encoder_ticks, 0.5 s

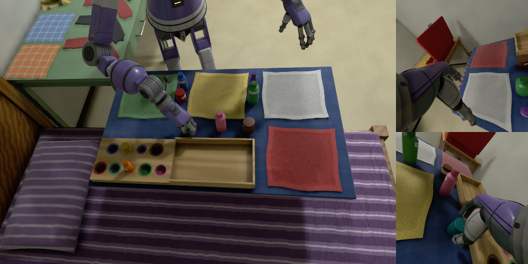R joints 42 36 -45 98 41 -54 3, 477 -115 50, 0 0 -100, 79 62 0, 56, tips 15 11 124, 23 83 126, 6 83 125, -10 40 66. L joints 5 51 21 138 39 -95 42, 363 359 243, 0 0 -100, -94 -34 0, 96, tips 15 12 123, 21 -106 124, 4 -106 125, -13 -107 122. Torso joints 496. Base. Camera 1094 -92 992, -52 2 -85, 25 96 -13
2530,2462,1537,3161,2520,1429,2077,56,15,11,124,23,83,126,6,83,125,-10,40,66,2109,2633,2285,3621,2489,971,2523,96,15,12,123,21,-106,124,4,-106,125,-13,-107,122,496,0,0,2048

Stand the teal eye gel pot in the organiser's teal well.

2526,2458,1535,3148,2517,1442,2071,45,15,20,124,23,78,126,6,79,125,-10,40,66,2109,2633,2285,3621,2488,971,2523,96,15,12,123,21,-106,124,4,-106,125,-13,-107,122,496,0,0,2048
